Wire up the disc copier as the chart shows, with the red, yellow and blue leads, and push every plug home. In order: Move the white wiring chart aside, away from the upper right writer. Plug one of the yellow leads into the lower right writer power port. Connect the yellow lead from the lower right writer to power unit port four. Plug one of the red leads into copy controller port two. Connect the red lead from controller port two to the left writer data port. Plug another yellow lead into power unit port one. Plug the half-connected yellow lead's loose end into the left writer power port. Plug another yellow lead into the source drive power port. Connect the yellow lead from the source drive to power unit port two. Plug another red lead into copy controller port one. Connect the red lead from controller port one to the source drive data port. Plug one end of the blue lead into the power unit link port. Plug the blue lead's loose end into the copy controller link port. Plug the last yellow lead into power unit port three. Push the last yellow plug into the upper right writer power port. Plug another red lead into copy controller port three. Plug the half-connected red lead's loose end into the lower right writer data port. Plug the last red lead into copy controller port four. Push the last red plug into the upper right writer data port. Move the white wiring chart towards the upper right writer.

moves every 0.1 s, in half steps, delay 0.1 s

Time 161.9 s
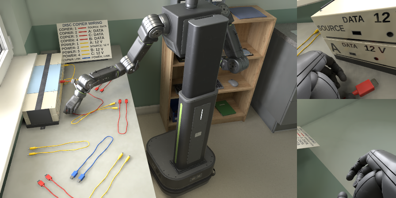C538 R550712670440549563448416516012t514522590i514557591m505536562r492533556l482533550e631695582 L391742534470594516546500589013t514478591i514443592m505464563r491466556l482467550e474702594

L502516501t500497500i500503500
L503508499t501495500i501505500
L503506499i501505500
Li500505500
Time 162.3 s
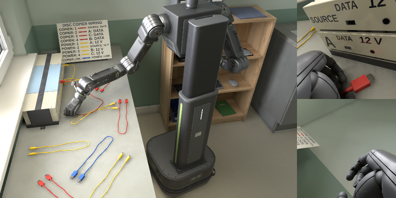C538 R550712670440549563448416516012t514522590i514557591m505536562r492533556l482533550e631695582 L390746534469594516546500589009t514476591i515445592m505464563r491466556l482467550e474702594

Li500505500
Lt500499500i501505500
Lt500498500i501505500
Lt500497500i501505500
